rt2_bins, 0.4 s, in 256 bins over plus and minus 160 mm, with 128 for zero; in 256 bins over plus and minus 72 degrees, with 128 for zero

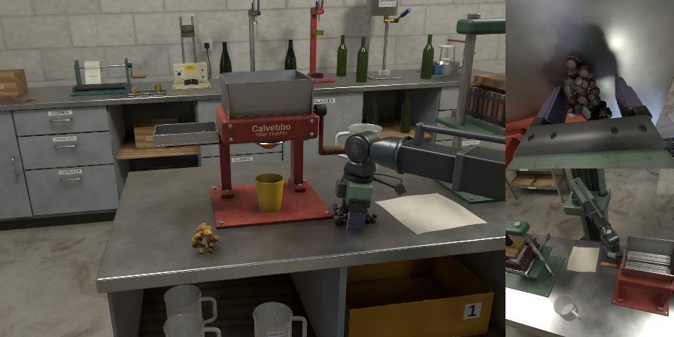R 529 386 20, 1 10 -100, -98 18 1, 76. Base. Camera -434 770 515, 93 -14 -34, -15 -99 -3

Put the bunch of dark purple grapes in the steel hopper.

0 128 130 127 120 130 128 49 128 128 128
